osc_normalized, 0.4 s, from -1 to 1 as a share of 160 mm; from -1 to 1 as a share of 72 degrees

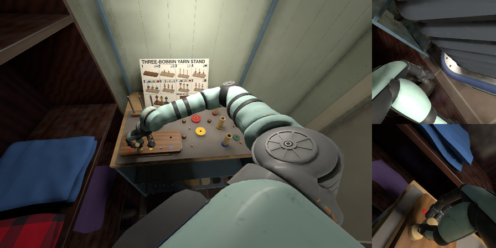R 443 -50 911, -1 1 -100, 60 80 1, 13, tips 17 28 104, 18 51 104, 3 55 105. L 39 247 466, -25 13 -96, -85 44 28, 81, tips 13 10 103, 18 -89 104, 3 -90 105. Base. Head -36 48. Camera 86 -46 1435, 50 -39 -77, -58 -81 4

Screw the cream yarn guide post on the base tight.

[0.019, -0.016, 0.002, -0.004, -0.005, 0.020, 1.00, 0.010, -0.106, 0.038, 0.010, 0.057, 0.025, -0.006, 0.063, 0.025, 0.000, 0.000, 0.000, 0.000, 0.000, 0.000, -1.00, 0.000, 0.000, 0.000, 0.000, 0.000, 0.000, 0.000, 0.000, 0.000, 0.000, 0.000, 0.000, 0.000, 0.000]
